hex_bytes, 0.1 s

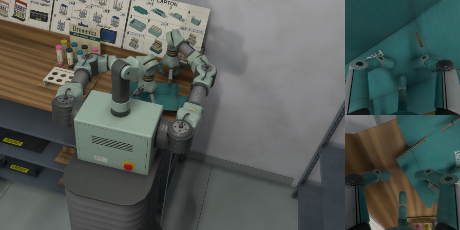R 105 1142 1531, 0 100 7, -86 3 -51, 56, tips 0 -36 138, 31 18 137, -31 18 137. L -3 1230 1419, 1 100 0, -100 1 -2, 38, tips 0 27 132, 23 -14 132, -23 -13 133. Base. Camera 1232, 7 68 73, 99 -11 0

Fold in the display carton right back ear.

8047FB8C580780A7F19AA800800800800800800800800800800800800800800800AE4800800800800800800800800800800800800
